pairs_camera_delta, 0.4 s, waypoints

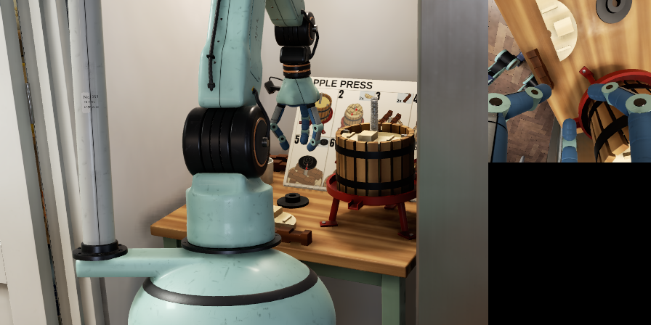R 124 -45 1803, 6 96 29, 98 -11 17, 48, tips 0 -32 146, 28 16 146, -28 16 146. Base. Camera 1423, -6 -95 -30

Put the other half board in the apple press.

position x=-57 y=+113 z=+96 rotation rx=+1.1 ry=+9.7 rz=+2.8 thumb thumb_x=+0 thumb_y=+0 thumb_z=+0 index index_x=+0 index_y=+0 index_z=+0 middle middle_x=+0 middle_y=+0 middle_z=+0 | base forward=+0 left=+0 turn_left=+0.0
